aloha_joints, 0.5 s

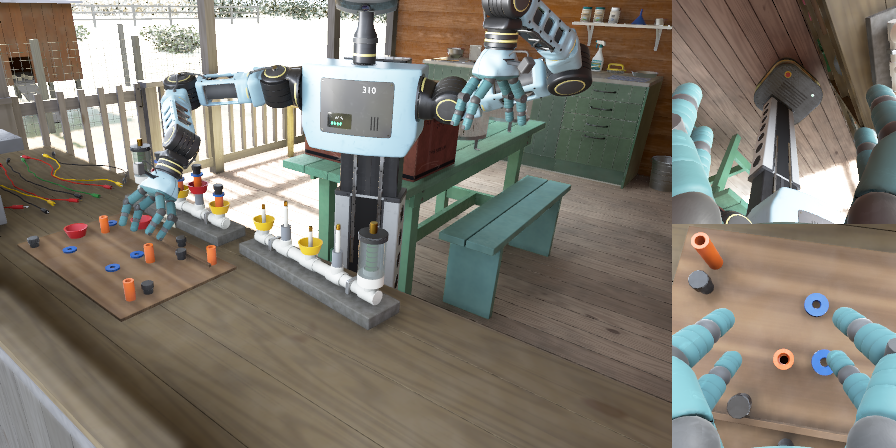R joints 64 82 -79 118 -137 55 -25, 530 -378 978, 64 -13 -76, -21 -98 -1, 69, tips 18 -43 131, 19 42 131, -19 42 131, -19 -42 131. L joints 160 72 -123 110 -59 115 -11, 349 339 1254, 0 0 -100, 64 -77 0, 112, tips 19 66 131, 19 -66 131, -19 -66 131, -19 66 131. Torso joints 750. Base. Camera 1413 355 1465, -88 -27 -40, -31 95 3
[2.794, 1.258, -2.155, 1.923, -1.035, 2.006, -0.195, 1.00, 0.019, 0.066, 0.131, 0.019, -0.066, 0.131, -0.019, -0.066, 0.131, -0.019, 0.066, 0.131, 1.112, 1.426, -1.383, 2.055, -2.396, 0.956, -0.444, 0.61, 0.018, -0.043, 0.131, 0.019, 0.042, 0.131, -0.019, 0.042, 0.131, -0.019, -0.042, 0.131, 0.750, 0.000, 0.000, 0.000]

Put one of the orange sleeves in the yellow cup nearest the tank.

[2.793, 1.258, -2.156, 1.923, -1.036, 2.005, -0.196, 1.00, 0.019, 0.066, 0.131, 0.019, -0.066, 0.131, -0.019, -0.066, 0.131, -0.019, 0.066, 0.131, 1.049, 1.408, -1.338, 2.042, -2.432, 0.969, -0.411, 0.61, 0.018, -0.043, 0.131, 0.019, 0.042, 0.131, -0.019, 0.042, 0.131, -0.019, -0.043, 0.131, 0.750, 0.000, 0.000, 0.000]
